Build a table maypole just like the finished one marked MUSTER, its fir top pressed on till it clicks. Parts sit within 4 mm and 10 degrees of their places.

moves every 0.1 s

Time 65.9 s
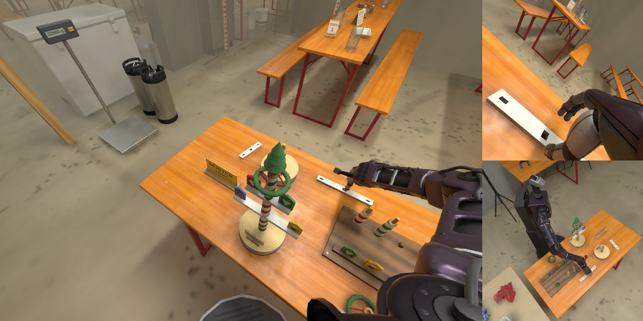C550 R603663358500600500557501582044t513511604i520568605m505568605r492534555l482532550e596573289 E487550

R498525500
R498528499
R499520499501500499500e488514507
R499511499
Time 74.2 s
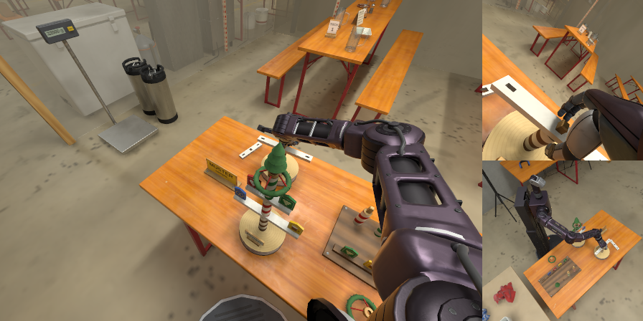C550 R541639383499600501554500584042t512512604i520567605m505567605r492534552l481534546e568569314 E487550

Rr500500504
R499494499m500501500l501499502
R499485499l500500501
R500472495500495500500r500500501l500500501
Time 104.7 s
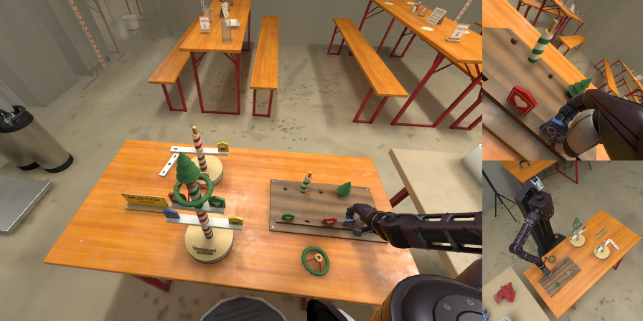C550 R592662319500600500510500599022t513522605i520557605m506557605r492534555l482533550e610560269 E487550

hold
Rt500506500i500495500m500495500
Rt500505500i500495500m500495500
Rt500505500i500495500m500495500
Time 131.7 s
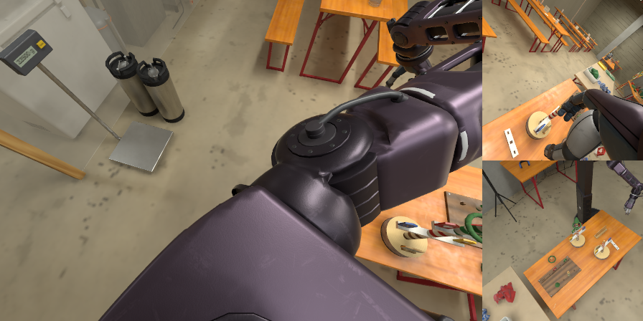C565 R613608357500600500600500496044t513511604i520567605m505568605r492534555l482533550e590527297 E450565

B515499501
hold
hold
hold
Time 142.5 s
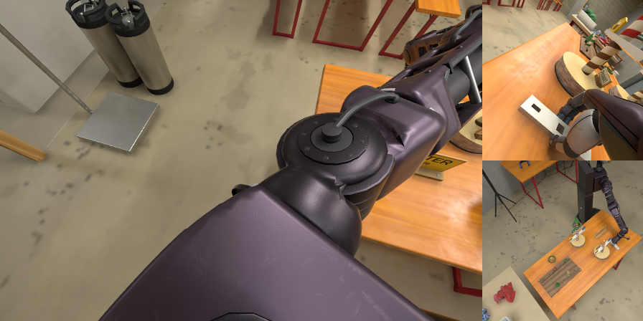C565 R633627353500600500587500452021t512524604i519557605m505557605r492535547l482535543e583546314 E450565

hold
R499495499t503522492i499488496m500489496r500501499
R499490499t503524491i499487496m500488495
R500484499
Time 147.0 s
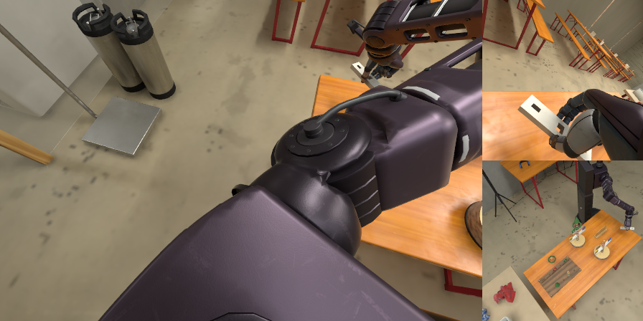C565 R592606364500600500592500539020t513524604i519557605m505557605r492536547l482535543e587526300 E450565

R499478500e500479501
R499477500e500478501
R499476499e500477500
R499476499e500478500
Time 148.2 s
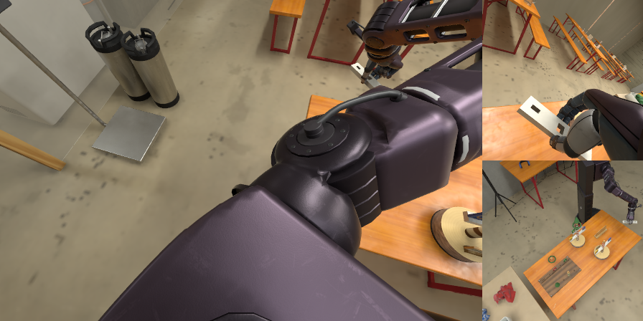C565 R592607364500600500592500539020t512524604i519556605m506557605r492536547l482535543e587527300 E450565

R499475500t503521492i499488496e500475501
R498475499e500476501
R498475500e500476501
R499474500e500475501
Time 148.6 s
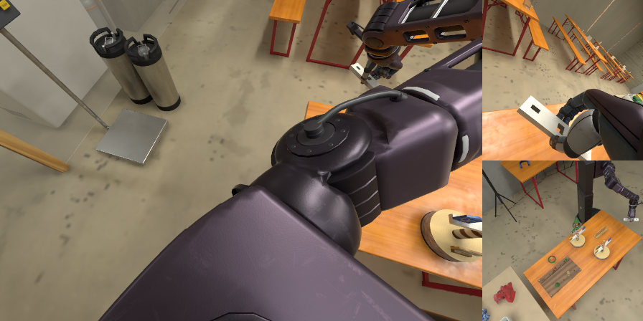C565 R592607364500600500592500539021t512523604i520556605m506557605r492536547l482535543e587527300 E450565

R499473500t503523491i499488496m499489496e500475501
R499473499e500475500
R498475499t504524491i499487496e500476501
R498479500e499478503
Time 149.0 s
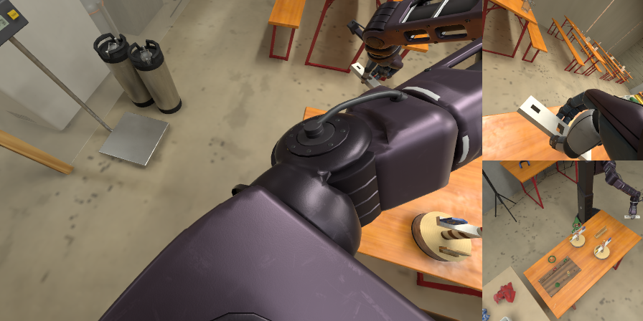C565 R592607364500600500592500539020t512523604i520556605m505557605r492536547l482535543e587527300 E450565

R498484500e499482504
R499489500e500488503
Re500494501
Rt503523492i498488496
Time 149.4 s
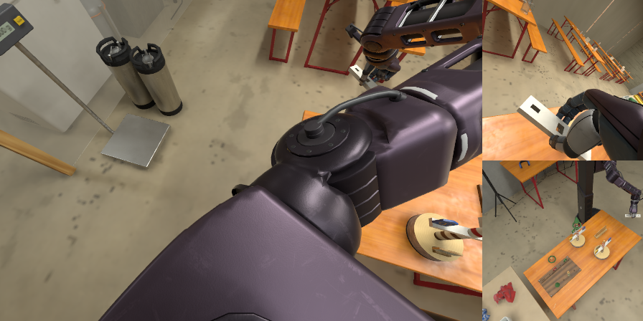C565 R592609364500600500592500539020t512523604i521556605m505557605r492536547l482535543e587526301 E450565

hold
hold
hold
B498500500
Rt504522492m499490496 B492501500
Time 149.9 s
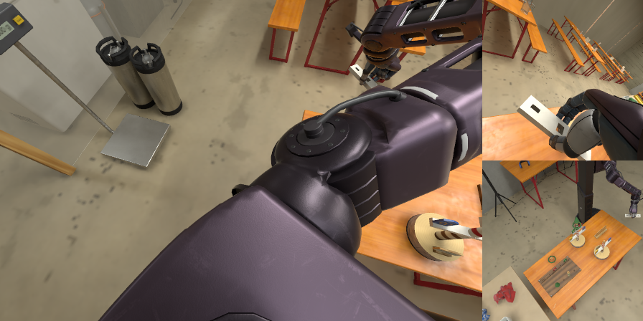C565 R592608364500600500592500539020t512523604i520556605m505557605r492536547l482535543e587526300 E450565

B482502500
B470503500
B460504500
B452504500
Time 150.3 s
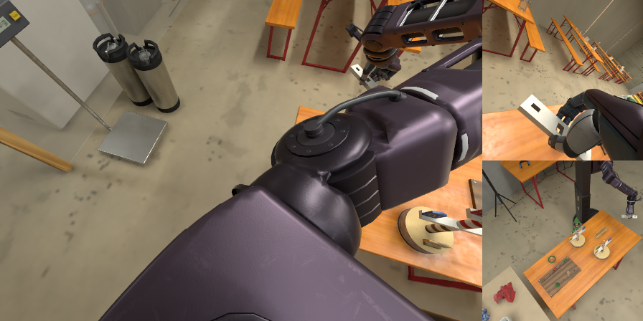C565 R592608364500600500592500539021t514523604i520556605m505556604r492536547l482535543e588526300 E450565

Rt502523491 B445505499
B440506499
B439506500
B440505500
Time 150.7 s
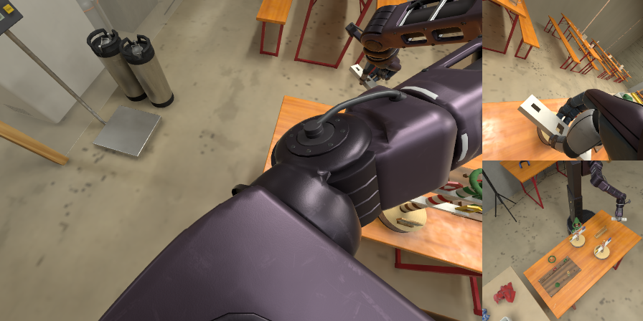C565 R592608364500600500592500539020t513523604i520556605m505556605r492536547l482535543e587526301 E450565

B440505500
Rt502524491i498487496m500489496 B445505500
B452505500
B460504499
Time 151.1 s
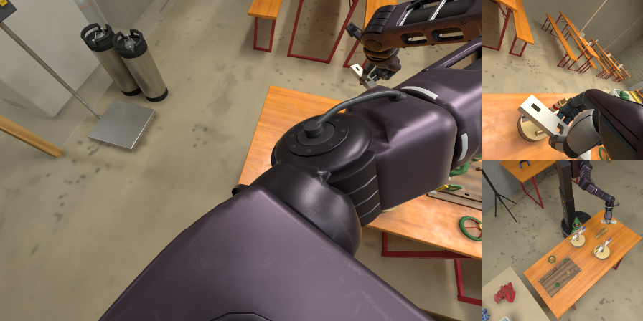C565 R592608365500600501592500539020t513523604i520556605m505557605r492536547l482535543e586526301 E450565

B470503499
B481502500
B492500500
B495496500
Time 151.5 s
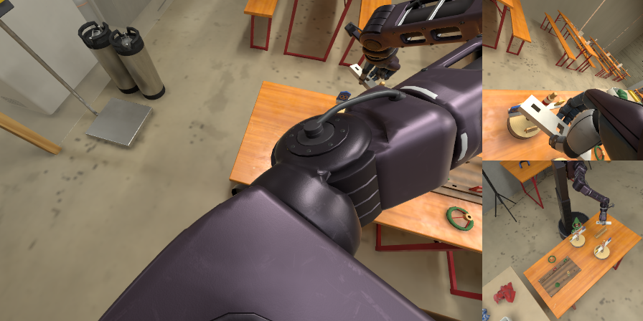C565 R591608365500600501592500539020t513523604i520556605m505557605r492536547l482535543e586526302 E450565

Rt503523492m499490496 B489488500
B480479501
B471470500
B464463500
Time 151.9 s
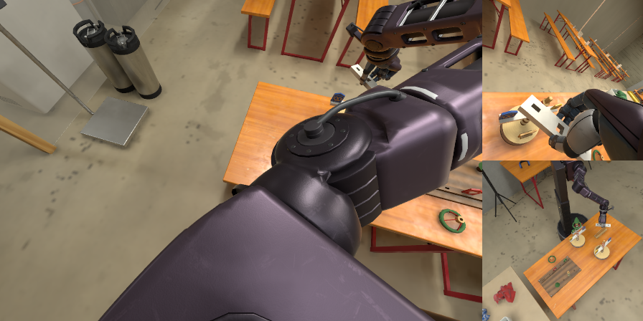C565 R593608365500600500592500539021t513523604i520556605m504557605r492536547l482535543e589526301 E450565

B459458500
B455454500
B453452500
B454452501
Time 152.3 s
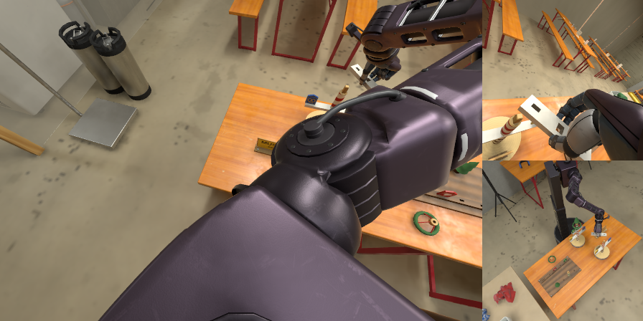C565 R592609364500600500592500539021t513523604i520556605m504557605r492536547l482535543e587526301 E450565

B454453501
Rt502522492i498488496 B458456500
B462460500
B468467500
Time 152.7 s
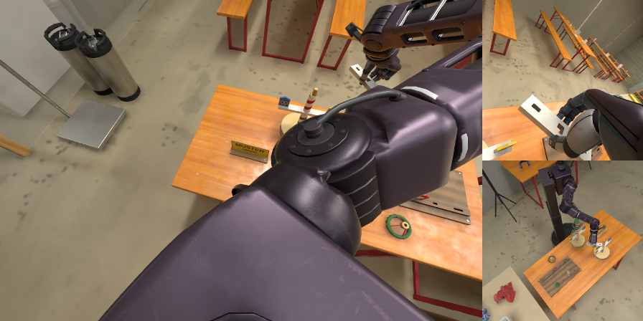C565 R592608364500600501592500539021t513523604i519556605m504556605r492536547l482535543e586526301 E450565

B475475500
Rt502524491i499487495 B484483500
B492492500
hold
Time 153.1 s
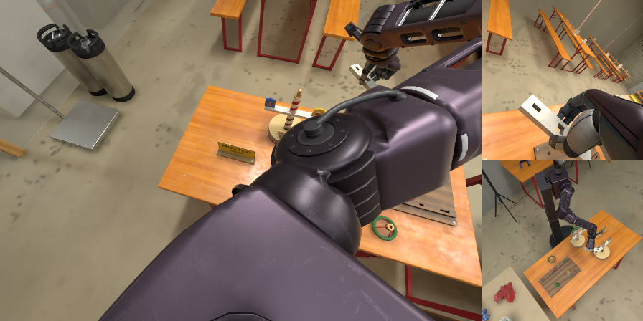C565 R591609364500600500592500539020t512523604i519556604m504557605r492536547l482535543e586526301 E450565

Rt503526490i499486496m500488496
Rt503527489i499485495m500488495
hold
Rt503526489i498486495
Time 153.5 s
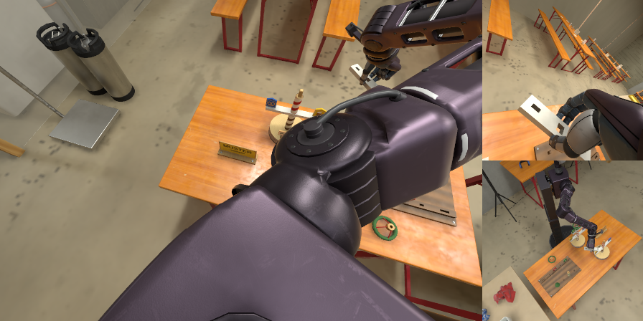C565 R592608364500600500592500539020t512523604i521556605m505557605r492536547l482535543e588526301 E450565

Rt503525490m500489496
hold
hold
Rt503524491i498487496
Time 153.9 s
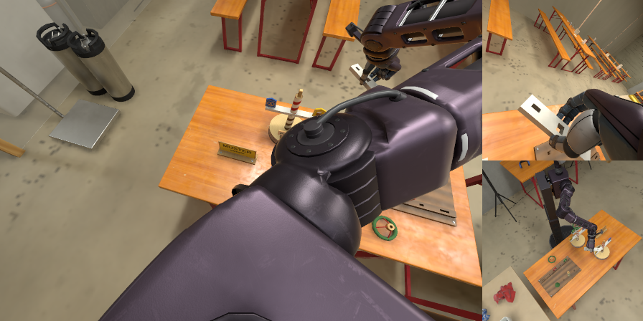C565 R592608364500600500592500539020t512523604i520556605m505557605r492536547l482535543e587526301 E450565

hold
R498500500t503523492m500490496
R488501502500494500500
R476504505500487500500t502522492
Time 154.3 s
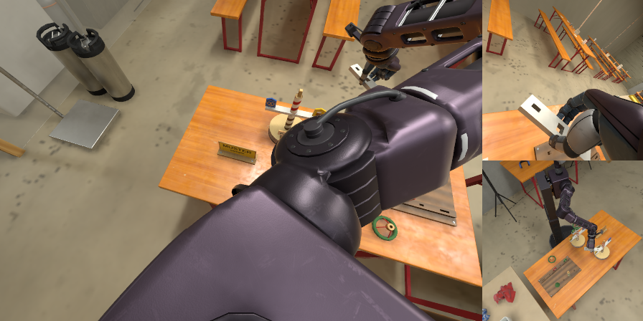C565 R591609365500600500591500541020t513523604i520556605m505557605r492536547l482535543e587526301 E450565

R466506507500481500500i499488496
R464507508501480500500
R463507508501479500500
R463507508501479500500
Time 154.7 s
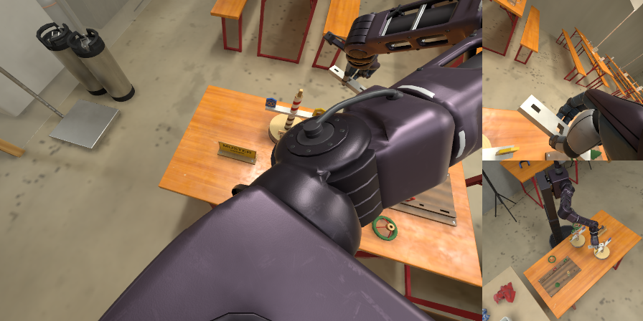C565 R578611368500600501578500563020t512523604i520556605m506557605r492536547l482535543e586527304 E450565

R463507508500479500500
R464506509500479500500
R463507509500479501500
R463507508501479501500
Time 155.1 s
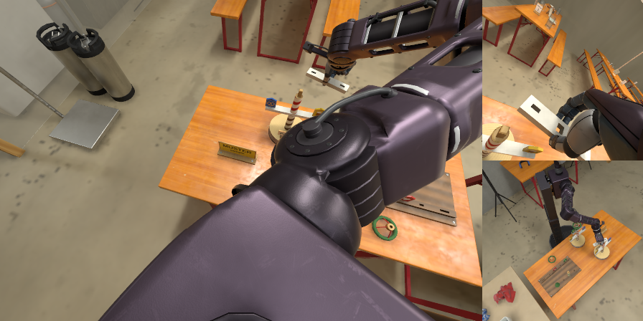C565 R564614371499600501556500583020t512523604i520556605m506557605r492536547l482535543e585530308 E450565

R465510508501480500500
R466512507501480500500
R475518505500483500500
R484522503500488500500
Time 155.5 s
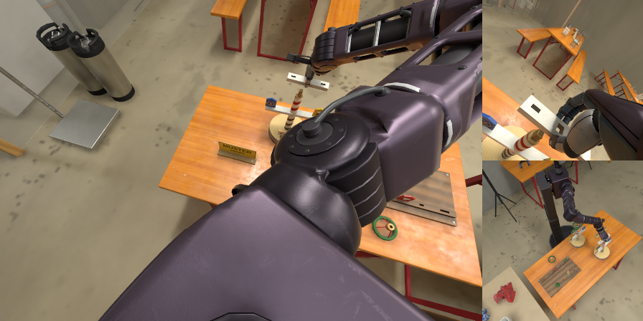C565 R552619374499600501533499594020t512523604i520556605m506557605r492536547l482535543e582534313 E450565

R493518501500494500500
hold
hold
Rt504522492
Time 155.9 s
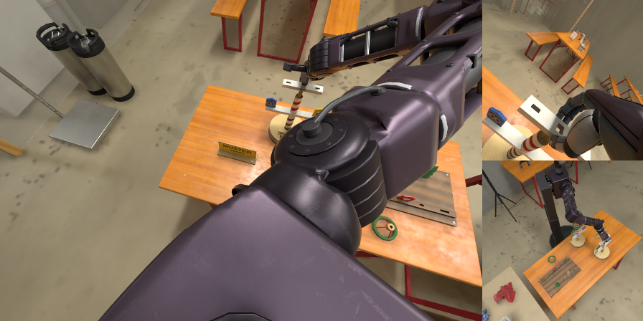C565 R550624375499600501528499596020t512523604i520556605m506557605r492536547l482535543e581536315 E450565

hold
R499500500
R500503500499502499500
R499505500498503498500
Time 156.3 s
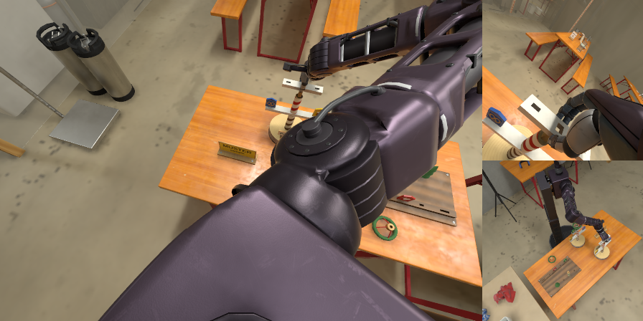C565 R550624375499600501529500596021t514523604i520556605m506556605r492536547l482535543e581536315 E450565

R499506500498503498500
R499505500
R499505499
R499505499t502523491
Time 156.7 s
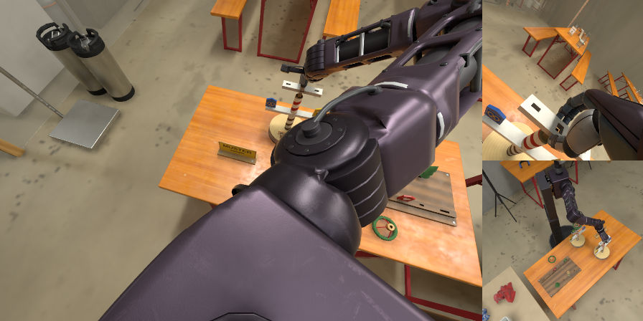C565 R551627375501600499531501595021t514523604i520556605m506556605r492536547l482535543e580538317 E450565

R499506499
R499506500
R499506500
R499505499
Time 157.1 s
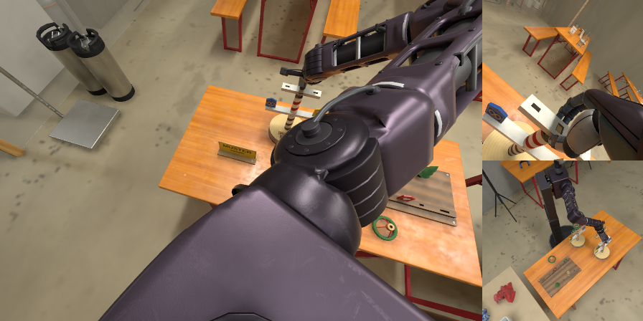C565 R551629375501600499531501595020t513523604i520556605m506556605r492536547l482535543e579539318 E450565

R499505499
R499505499t502524491i498487496m499489496
R499506499
R498506499
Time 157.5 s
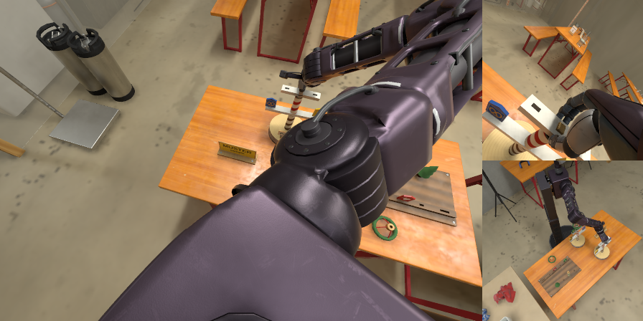C565 R551631375501600499531501595020t513523604i520556605m505557605r492536547l482535543e578540319 E450565

R498505500
R499504500
hold
R499501499
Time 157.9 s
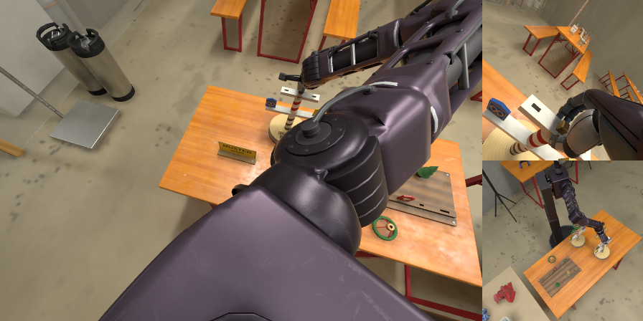C565 R550633375501600499531501595020t513523604i520556605m505557605r492536547l482535543e578541320 E450565

hold
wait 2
Rt502522492i498488496m500490496
Rt501511497i499494498m500495498
Rt500499500i500501500m499500500
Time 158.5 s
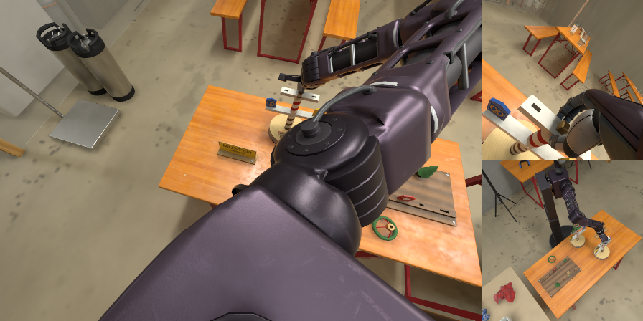C565 R550633375501600499531501595021t513523604i520557605m505557605r492536547l482535543e578541320 E450565

Rt500498500i500502500m500502500
Rt500496500i500504500m500504500
Rt500490500i500510500m500510500r500499502l500500501
Rm500509500r500499503l500499503
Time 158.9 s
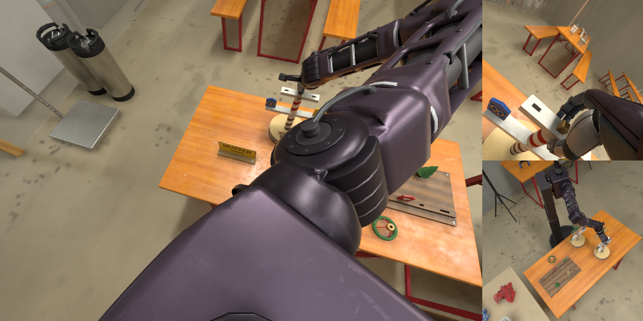C565 R550633375501600499531501595035t513516604i520564605m505564605r492535548l482535543e578541320 E450565

Rt500494500i500505500m500505500r500498506l501498504
Rr500500504l501499504
Rr500500502l500500503
Rr500500502l500500502
R499495499
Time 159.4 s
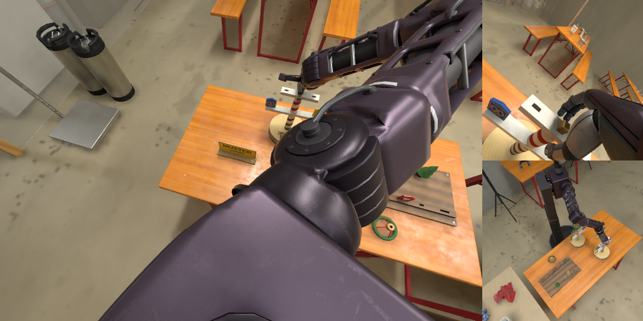C565 R550633375501600499531501595042t513512604i520567605m505567605r492534552l482533548e578541320 E450565

R499487499t500501500r500499503l500499502
R504477496t500505500i500490500m500490500
R512470489
R521468481t500505500i500496500m500495500e518476470
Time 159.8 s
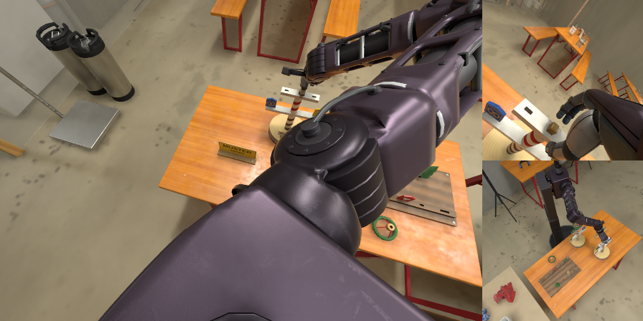C565 R552626373501600499531501595032t513515604i520559605m505560605r492533555l482532550e581536315 E450565

R528471475t500504500i500497500m500497500
R527482476t500504500
R522494481
R512502489t500501500i500501500
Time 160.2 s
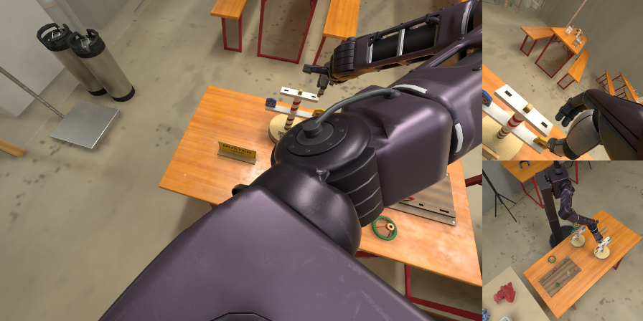C565 R562619365501600499531500595025t513520604i520557605m505557605r492533555l482532550e586528305 E450565

Rt500509498i499496499m500495498r500500499l501501499
Rt500501500i500501500m501500500r499500500l501500500
Rt500510498i499495500m500496499r500500499l500500499
Rt500498501i500502501m500502501r500500501l500500501
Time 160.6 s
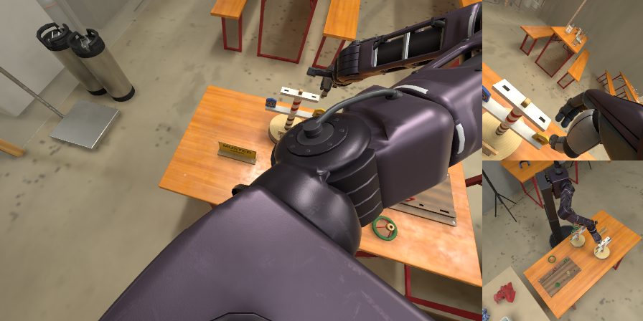C565 R564619364501600499531501595018t513524604i520556605m505555604r492533555l482533550e587528303 E450565

Rt500508498i500496499m500497499r500501499l500500499
Rt500495501i501502500m500503501r500500501l500500501
B500500497
Ri500503501r500500501 B498498490
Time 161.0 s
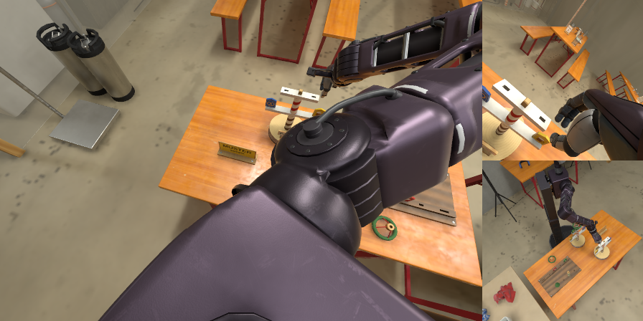C565 R564619364501600499531501595018t513524604i520555605m505556605r492533555l482533550e587528303 E450565

B496496479
B495495468
B493493458
B491491448
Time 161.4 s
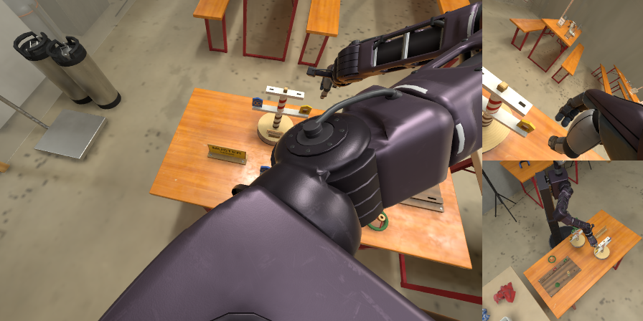C565 R564619364501600499531501595022t513522604i520557605m505557605r492534556l482533551e587528303 E450565

B490490440
B489490433
B488488427
R499499498 B487487422
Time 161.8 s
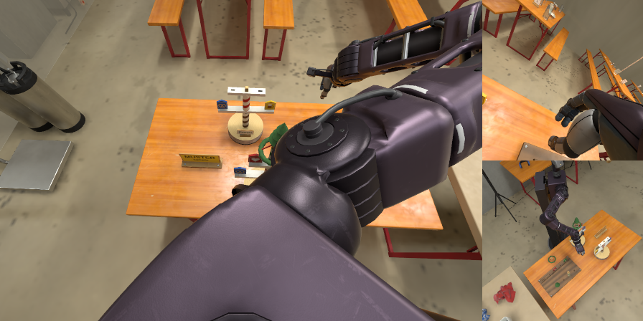C565 R564619364501600499531501595022t513522604i520557605m505557605r492534556l482533551e587528303 E450565

B486487420
B485487417
B486487417
B486487417
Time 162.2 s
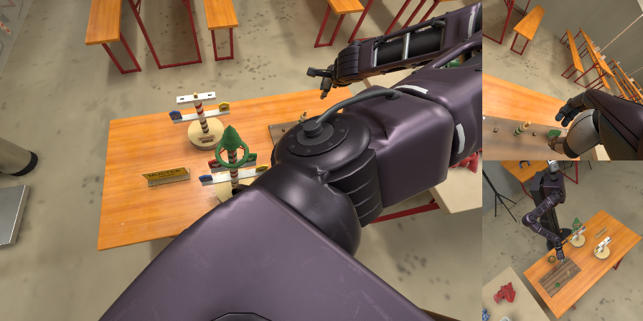C565 R564619363501600499531501595022t513522604i520557605m505557605r492534556l482533551e587528303 E450565

B486487421
B487488425
B488489431
R498499500500500500500 B489490437
